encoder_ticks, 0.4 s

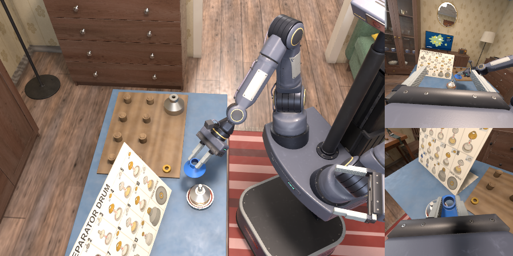R joints -48 22 -34 120 51 -10 125, 528 -91 157, 77 18 -61, 23 -97 1, 31. L joints 19 -34 -20 116 60 77 89, 300 288 412, 77 -64 -7, -63 -77 8, 110. Torso joints 439. Base. Camera 816 534 1213, -25 -57 -78, -91 41 0
1498,2294,1665,3417,2632,1940,3469,31,2267,1664,1815,3363,2733,2926,3065,110,439,0,0,2048

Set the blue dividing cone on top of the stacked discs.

1478,2319,1712,3408,2580,1947,3519,22,2267,1664,1815,3363,2733,2927,3066,110,439,0,0,2048
